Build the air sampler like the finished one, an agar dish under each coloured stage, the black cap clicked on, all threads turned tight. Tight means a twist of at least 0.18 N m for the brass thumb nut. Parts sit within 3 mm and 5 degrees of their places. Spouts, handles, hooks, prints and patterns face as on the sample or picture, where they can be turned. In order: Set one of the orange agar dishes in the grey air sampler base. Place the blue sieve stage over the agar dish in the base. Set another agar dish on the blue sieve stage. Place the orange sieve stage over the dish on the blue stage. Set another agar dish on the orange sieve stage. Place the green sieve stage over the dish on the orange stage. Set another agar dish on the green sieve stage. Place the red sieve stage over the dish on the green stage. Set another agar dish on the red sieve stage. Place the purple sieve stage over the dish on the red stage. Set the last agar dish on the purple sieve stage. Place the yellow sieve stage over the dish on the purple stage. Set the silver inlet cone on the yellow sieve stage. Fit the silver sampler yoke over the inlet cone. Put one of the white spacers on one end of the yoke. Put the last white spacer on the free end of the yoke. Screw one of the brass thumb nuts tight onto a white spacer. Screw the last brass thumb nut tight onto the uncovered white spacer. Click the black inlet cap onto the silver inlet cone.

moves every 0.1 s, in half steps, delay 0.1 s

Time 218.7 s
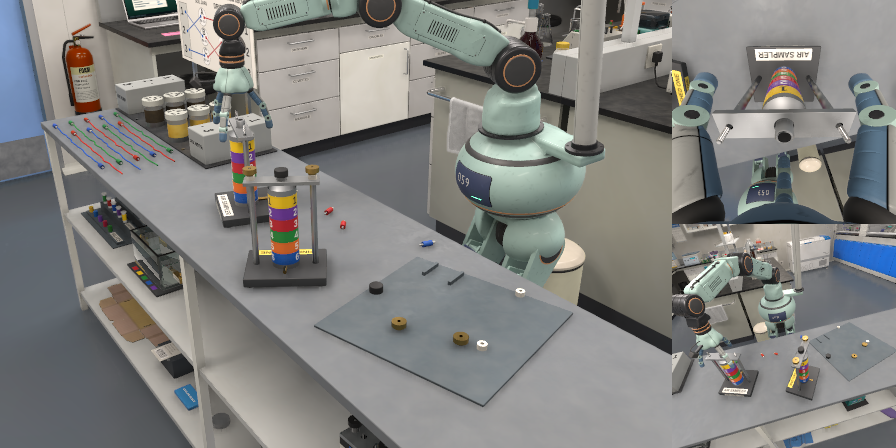C526 R436642675499600500525501597142t500420647i568540647m432539647e522572684

R501462499t500511499i491495499m510494499
R503458497t500507499i492495499m509495499
R514458491500498500500t500506500i491495500m510494500
R530470479500496500500t500505500i490494500m511493500
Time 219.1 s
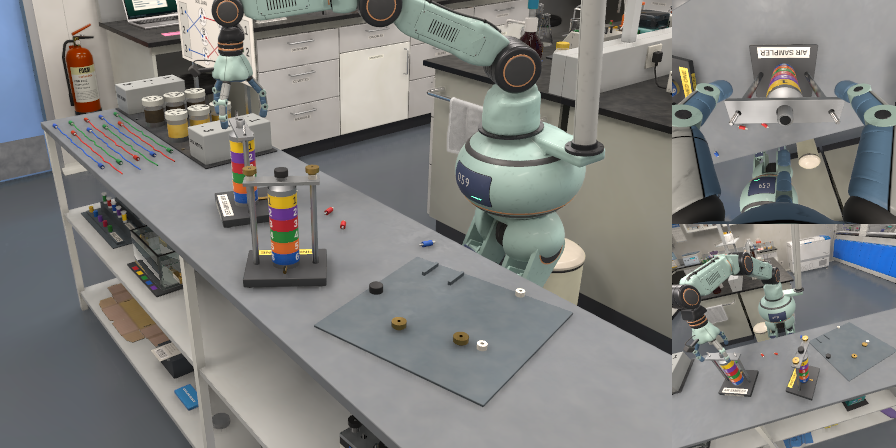C526 R437633674500600500524500597113t500434647i555532647m446531646e523570683

R551478463500496500500t500506500i490494500m511493500
R570480451500494500500t500507500i490494500m511494500
R583480443500492500500t500508500i490494500m511494500
R588484440500492500500t500509500i490494500m511494500
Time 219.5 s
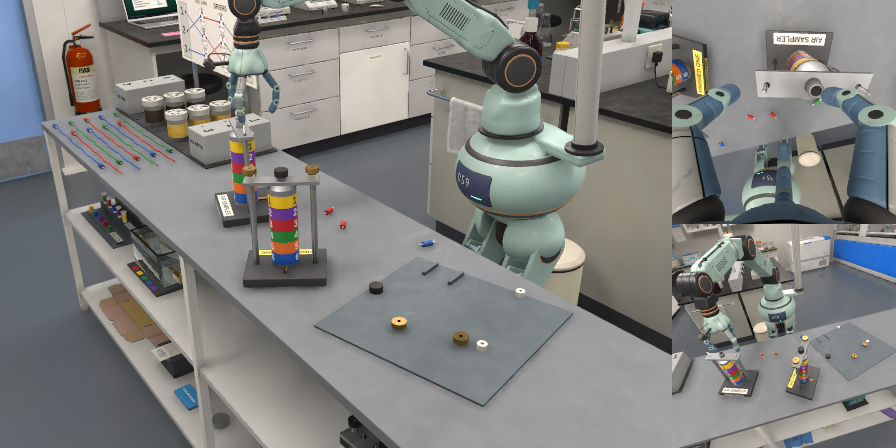C526 R451629664499600500520500598088t500442647i543525647m459524646e536552679

R588494437499492499500t500509500i490494500m510494500
R590502436500490497500t500509500i490494500m510494500
R588514437500490497500t500510500i489494500m510494500
R587526439500492500500t500512500i489494500m510494500
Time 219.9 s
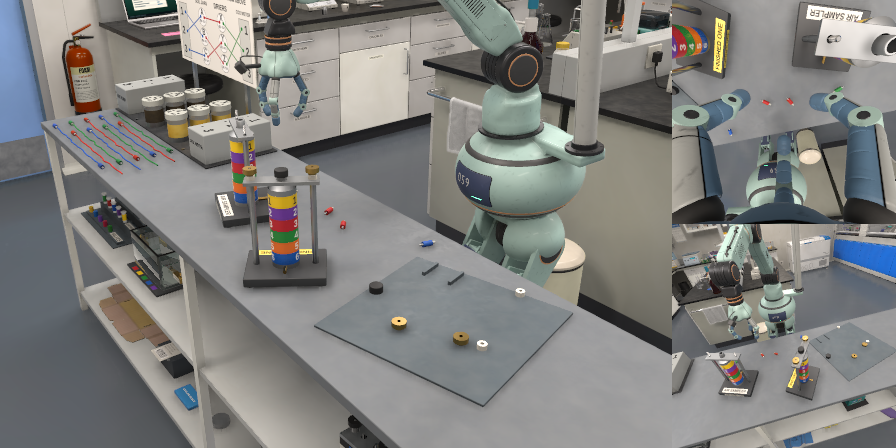C526 R471629650500600500513500599062t500454647i532518647m471517646e550540675

R585534440500494500500t500512500i489494500m509495500
R581538442499494499500t500512500i495497500m504498500
R583540440499492499500t500512500i495497500m504498500
R584538442499492499500t500512500
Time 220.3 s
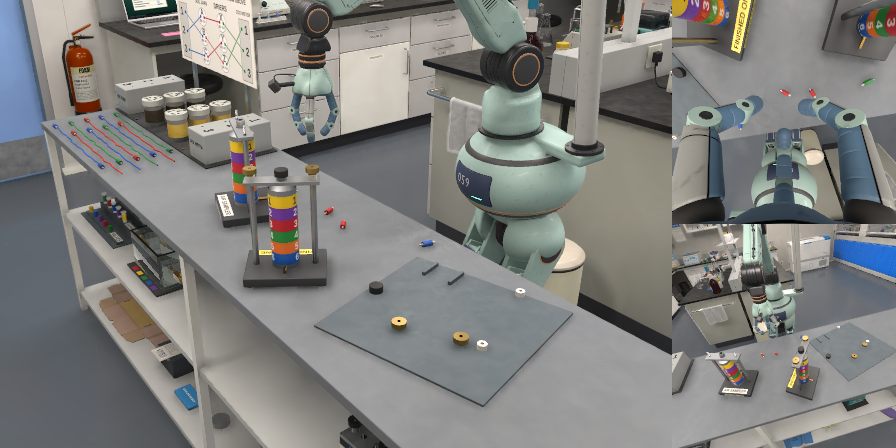C526 R489638637499600500508500600039t500469647i523513647m478513647e559535671

R584536442499492499500t500502499i493496498m506497499
R585536440500492497500t500504500i499499500m501499500
R585534440500492497500t500503499i496497498m504498499
R584536439499492499500t500509498i492495497m507496497
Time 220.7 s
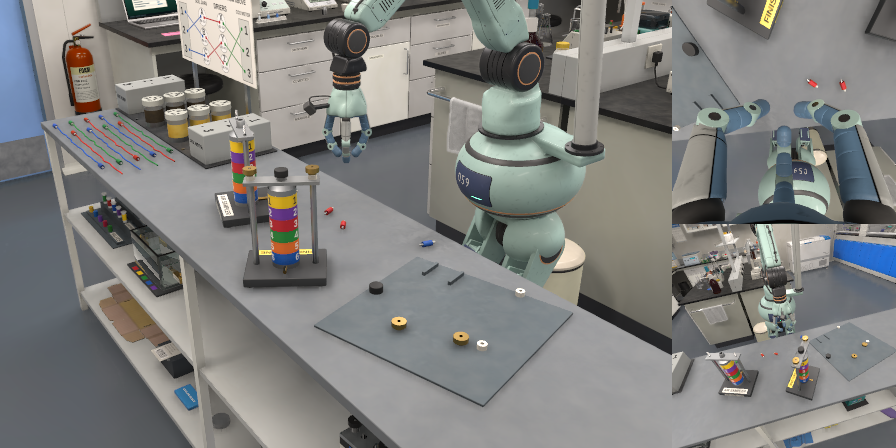C526 R508645624500600501502499600029t500476646i518511646m482511646e565533666

R584538439500492500500t500501500i501501500m498501500
R584538442500492500500t500499501m496502501
R584538442499492499500
R584538442499492499500
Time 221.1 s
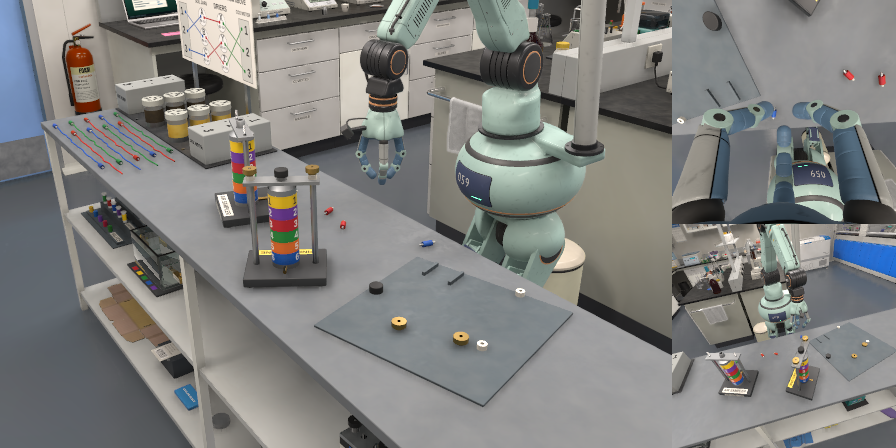C526 R526654611500600501496499600028t500477646i518511646m481511646e570534659

R584538442499492499500
R585538440499494499500
R584538439499494499500
R583538440499492499500
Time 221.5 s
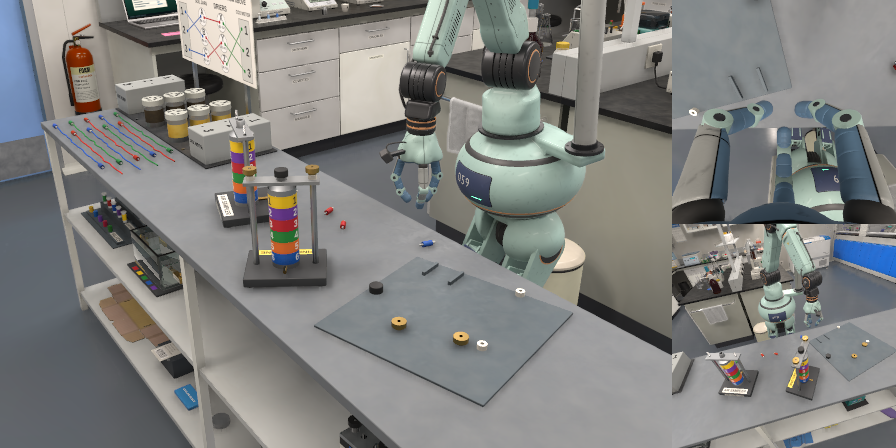C526 R545662598500600501490499600029t500477647i519511646m480511646e574537650

R584538442499492499500
R584540442499492499500
R583542443499492499500
R584544442499492499500
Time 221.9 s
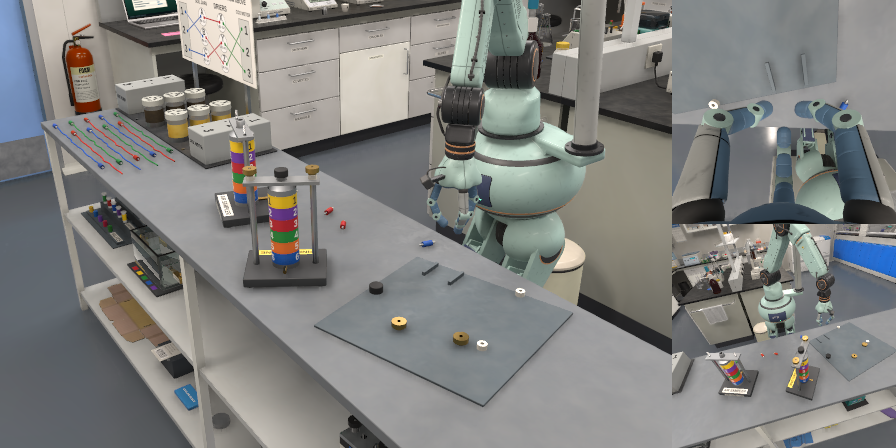C526 R563671585500600501484499599029t500477647i519511646m480511646e580542638

R583544443499492499500
R581546442499492499500
R577546446499494499500
R570542451499494499500
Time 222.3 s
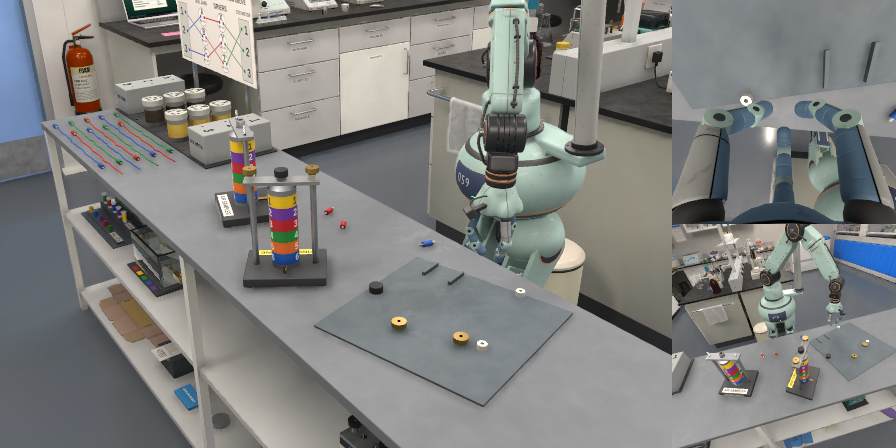C526 R581681573500600501479499598029t500477647i519511646m480511646e588551626

R558536461499494499500
R541528473
R522518485499498501500
hold
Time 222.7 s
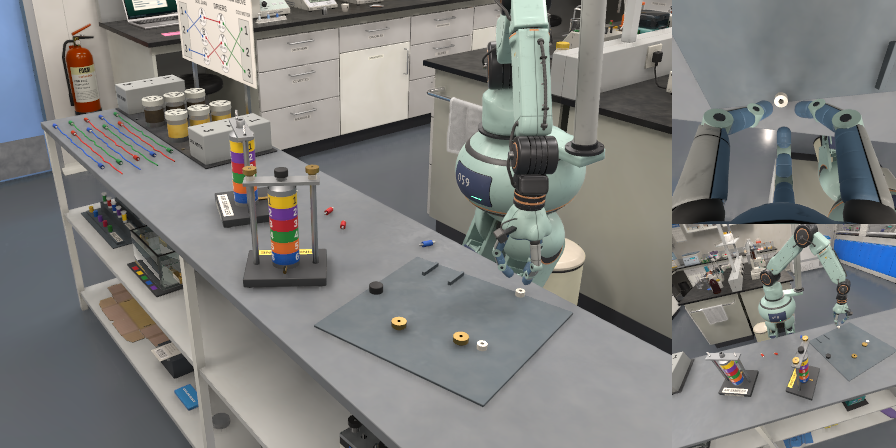C526 R590688566500600500475499597029t500477647i519511646m480511646e593557620

hold
hold
hold
R496502499
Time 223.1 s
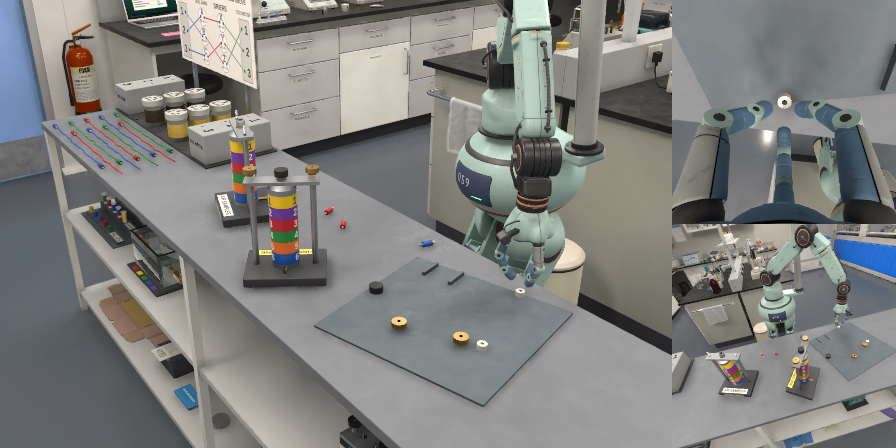C526 R590688566499600500475500597029t500477647i519511646m480511646e593557620

R494508497
R496520499
R499530499
R500530500
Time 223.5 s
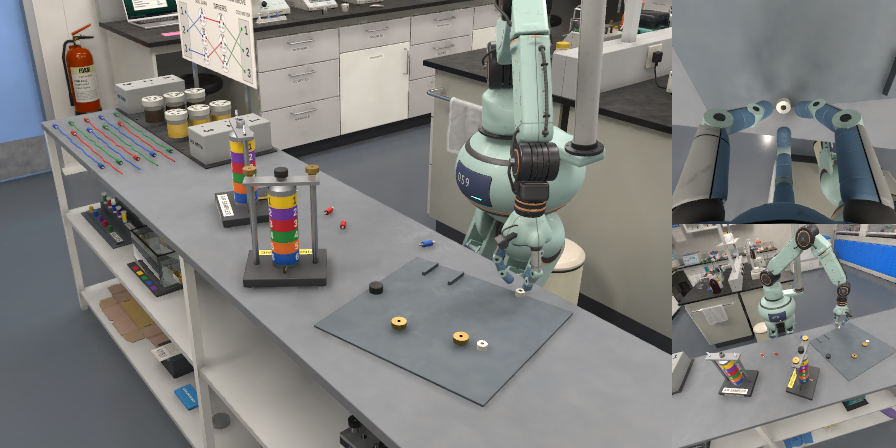C526 R589692566500600500475500597029t500477647i519511646m480511646e592560618

R500524500t500505500i497498500m504498500
R500516500
R500510500t500505500i497498500
Rt500505500i497498500m504498500
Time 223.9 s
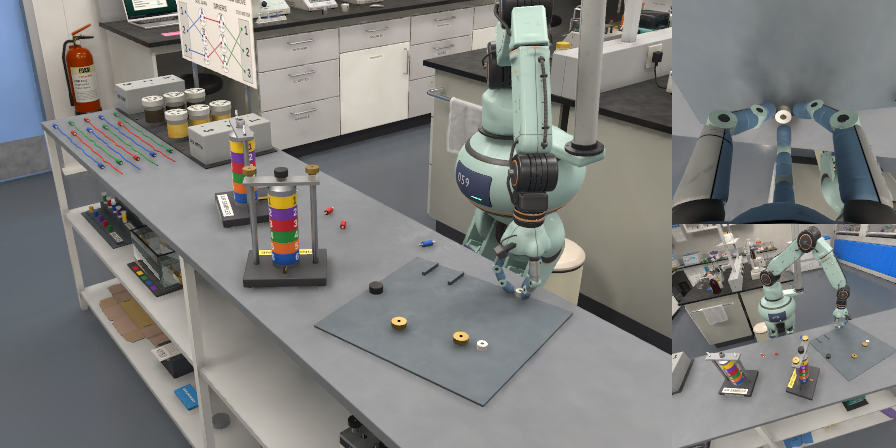C526 R589696566499600500475500597022t500482647i517510646m483510646e592563617

Rt500505500i497498500m504498500
Rt500505500i496498500m504498500
Rt500505500i496498500m504497500
Rt500502499i498498499m503498499
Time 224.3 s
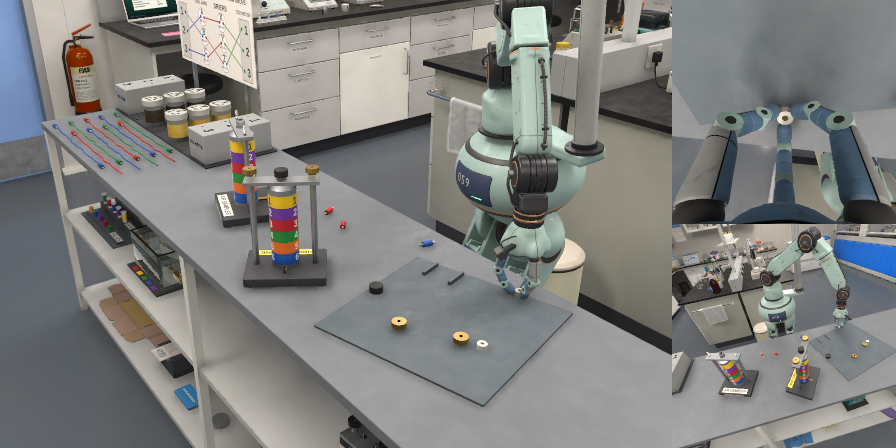C526 R589696566499600500475500597015t500486647i514509647m486508647e592563617

Rt500505497i494496496m506496496
hold
Ri494497497
R499498501
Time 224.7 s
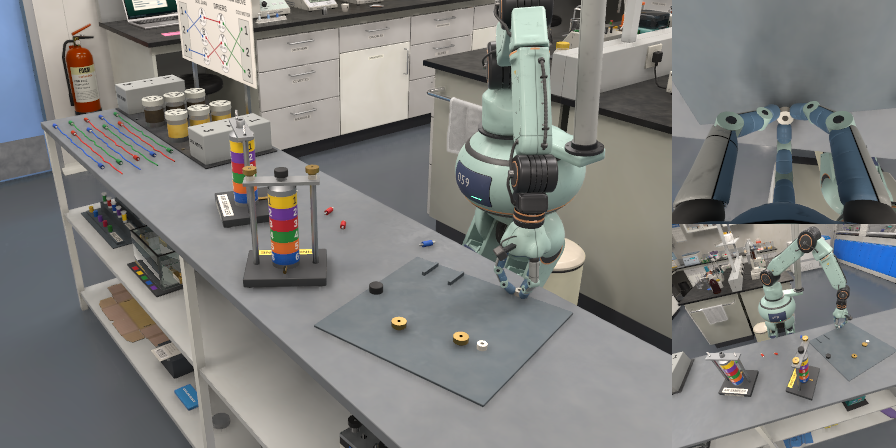C526 R589696566499600500475500597014t500487647i514508646m487508646e592563617

R489490506
R475478515
R456466527
R436458539501500499500
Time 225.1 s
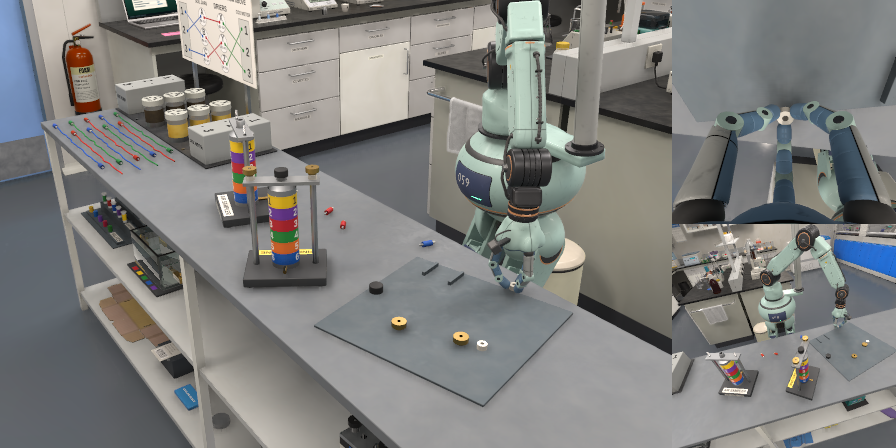C526 R584691569499600500475500597014t500487646i514508646m487508646e589559620

R424450547
R419446553
R417448554
R416450553
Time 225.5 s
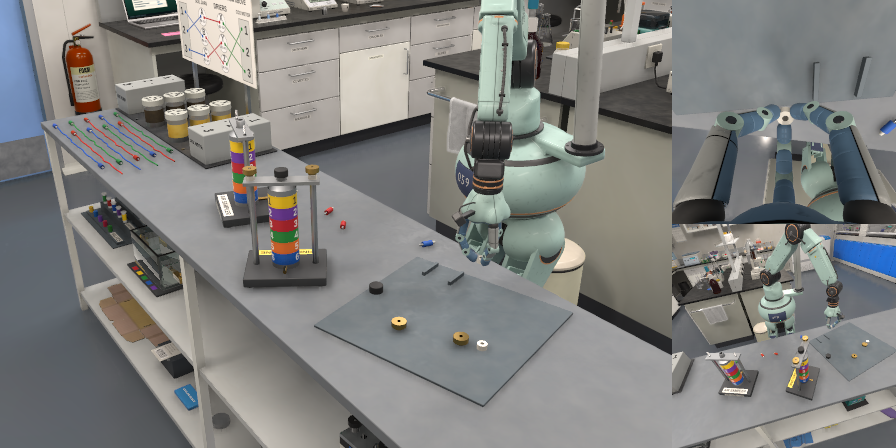C526 R567680580500600500475500597014t500487646i514508646m487508646e580549631

R413452553501502501500
R412454554
R412456554
R412458554
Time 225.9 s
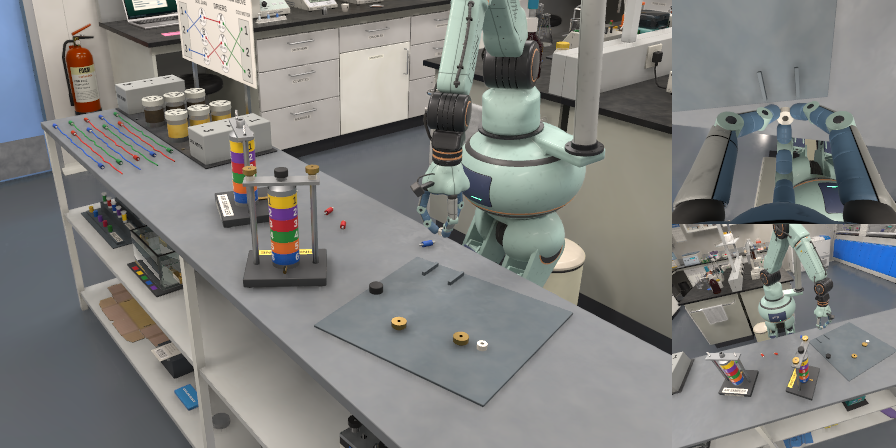C526 R548670592500600500476500597014t500487646i514508646m487508646e573542643

R413458556
R413458556
R413458553
R412458554
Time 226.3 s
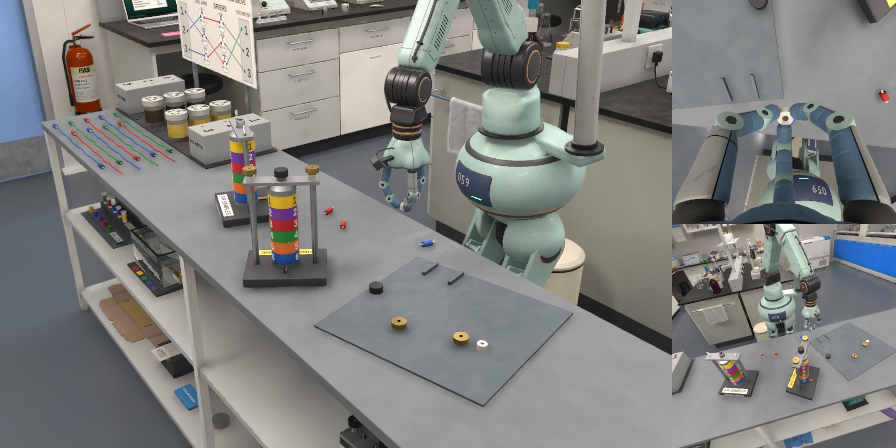C526 R529660604501600500476500597014t500487646i514508646m487508646e567538653

R413460556
R412460554
R412460554
R412460557m505497498
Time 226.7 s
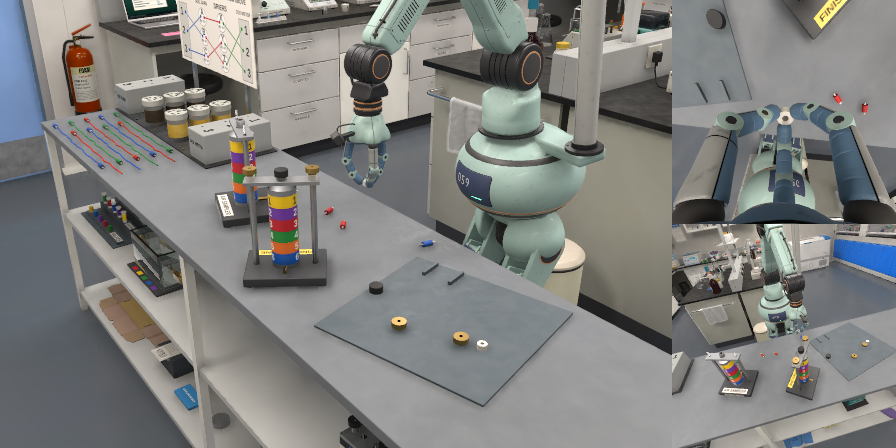C526 R509651616501600500476500597014t500487646i514508646m487508646e562537661

R413462556
R410460556501502501500
R412460557
R412460557
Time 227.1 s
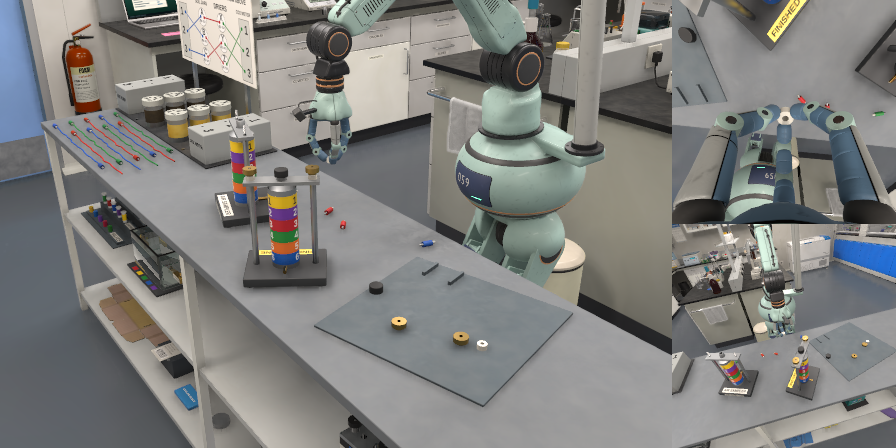C526 R490642629501600500477500597014t500487646i514508646m487508646e556539666

R410464556
R410468559
R409472560
R410472559
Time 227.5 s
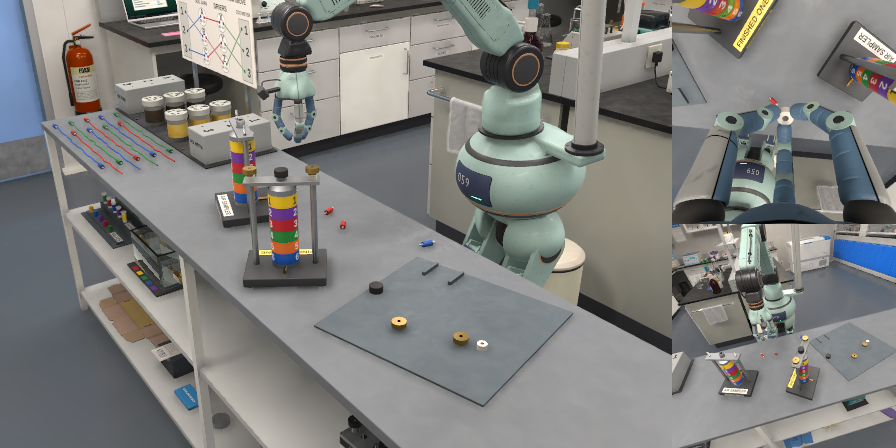C526 R470635642501600500477501597014t500487646i514508646m487508646e546544671

R410474559501502501500
R410476561
R419482555
R431484545
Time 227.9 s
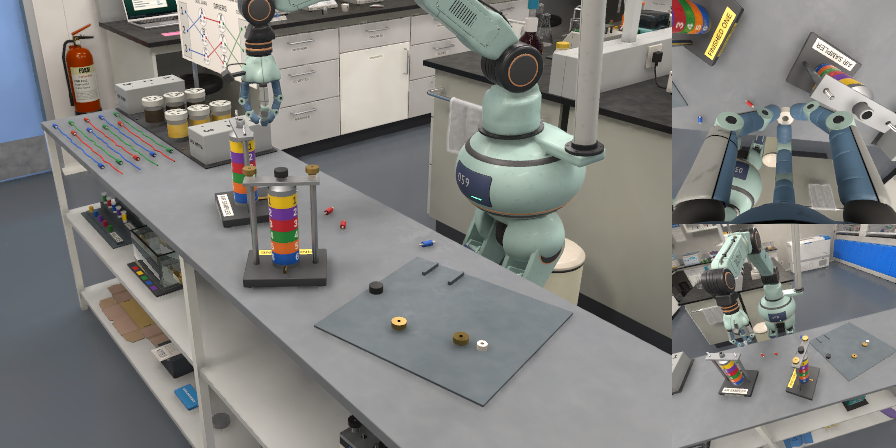C526 R451629654501600500478500597014t500487646i514508646m487508646e534556675

R450490533
R468496520
R485498510
hold
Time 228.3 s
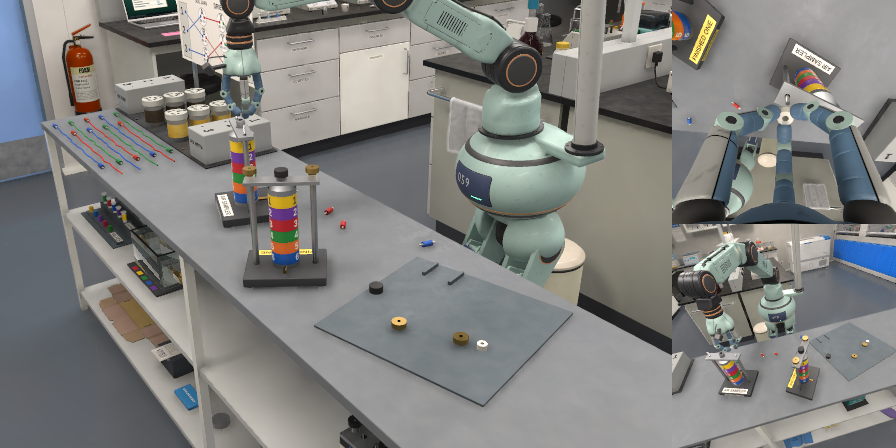C526 R443628659500600500478500597014t500487646i514508646m487508646e528564677

hold
hold
R499516499
R499530499
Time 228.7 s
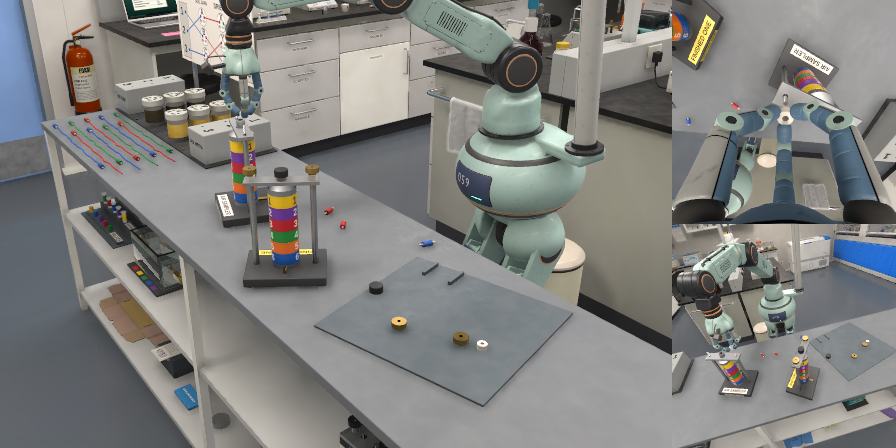C526 R443629659500600500478500597014t500487646i514508646m487508646e528564677

R499528499
R500516500
R500510500
R500510500
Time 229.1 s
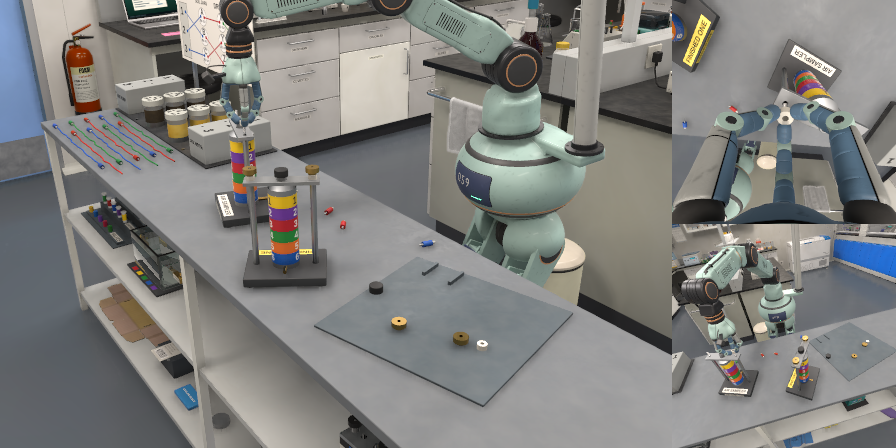C526 R443634659500600500478500597014t500487646i514508646m487508646e528564677

hold
hold
hold
R500510500
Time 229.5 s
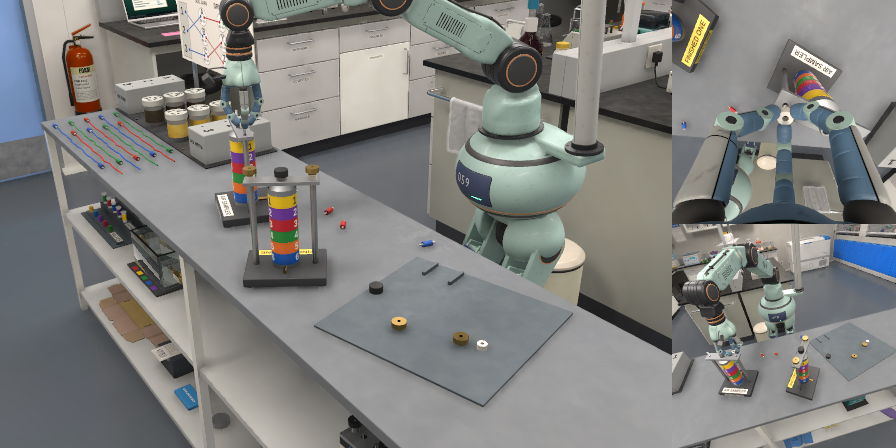C526 R443634659500600500478500597014t500487646i514508646m487508646e528565677

R500522500
R500524500
R500518500
R500512500
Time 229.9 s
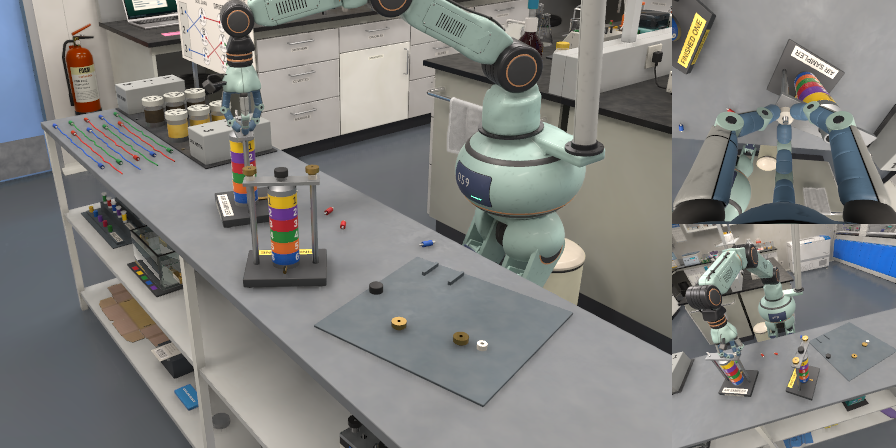C526 R443639659500600500478500597014t500487646i514508646m487508646e527565676

R500508500
hold
hold
hold
hold
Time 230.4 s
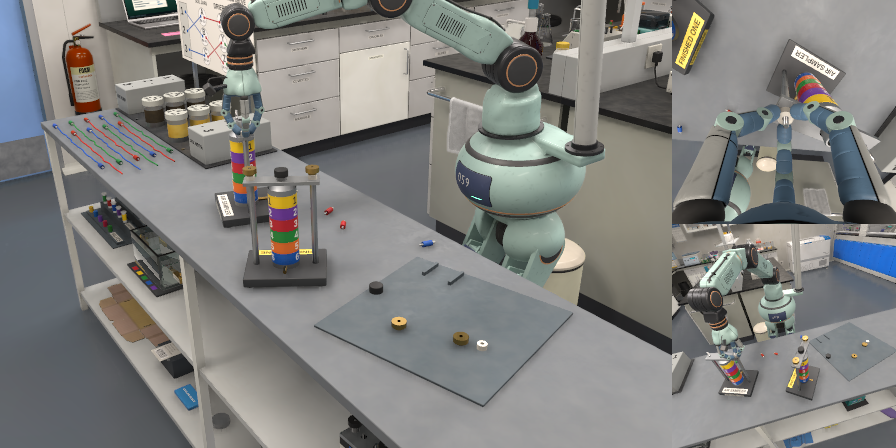C526 R443640659500600500478500597014t500486646i514508646m487508646e527565676

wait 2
Rt500503498m505498498
Rt500501499i498499499m502499499
Rt500499500i501500500m499500500
Rt500497500i503502500m497501500
Rt500496500i504503500m496502500
Rt500496500m496502500
hold
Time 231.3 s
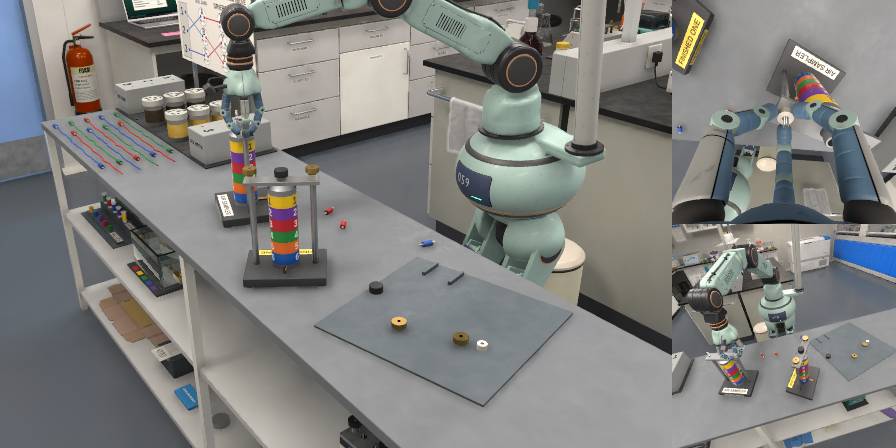C526 R443640659500600500478500597022t500482646i518510646m484509646e527565676

Rm497502500
Rt500496500i503502500m496503501
R500496500i504502500m495503501
R500492500m496502501
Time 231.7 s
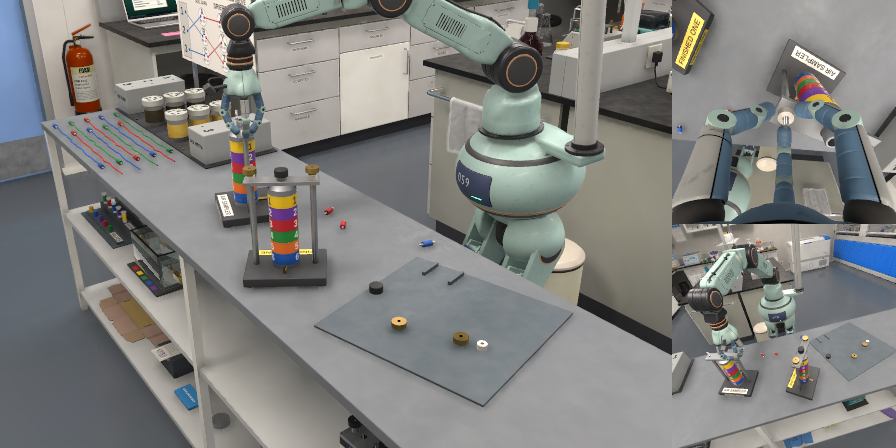C526 R443640659500600500478500597029t500478646i520512646m480512646e527565676

R500484500i500499500m499500500
R500474500m501499500
R503472497
R507478493
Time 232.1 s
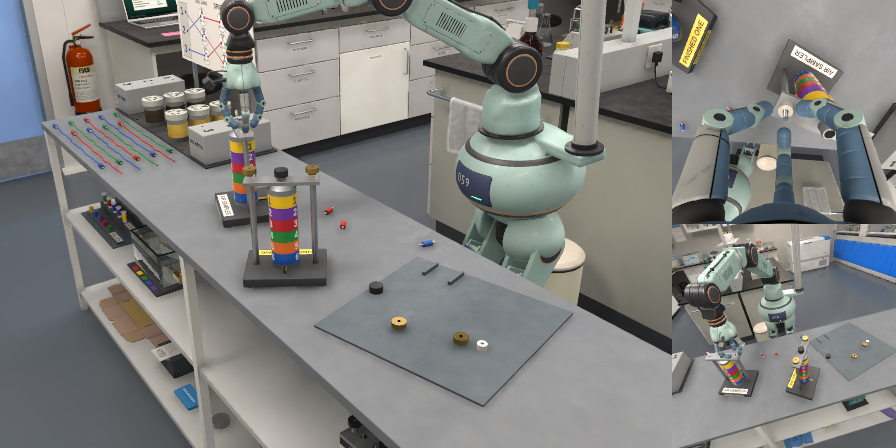C526 R443635659500600500478500597031t500477646i520511646m480512647e528564676

R515484484500498500500
R526488472500496500500i500500501
R541488456500492500500
R557490441500488500500
